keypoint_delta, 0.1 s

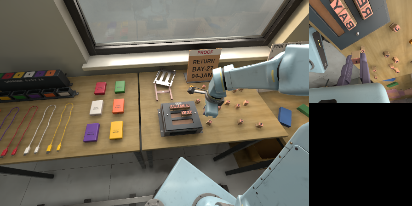R 241 500 314, 1 100 1, 24 -1 97, 18. Base. Camera 627, 0 82 57, 100 0 0

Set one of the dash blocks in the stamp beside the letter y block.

R440500506505499505491500496 B500500500
